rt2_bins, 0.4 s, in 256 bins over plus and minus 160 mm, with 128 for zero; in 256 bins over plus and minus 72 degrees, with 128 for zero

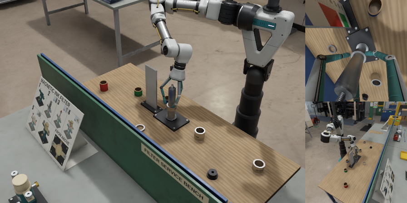R 405 -295 934, 29 -2 -96, -42 90 -15, 52, tips 0 -29 198, 33 20 200, -25 17 198. Base. Camera 1524 459 1968, -63 -49 -60, -61 79 -1

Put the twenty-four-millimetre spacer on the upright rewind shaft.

0 126 128 97 127 114 128 204 128 128 128 124 126 127 128 128 128 128 128 128
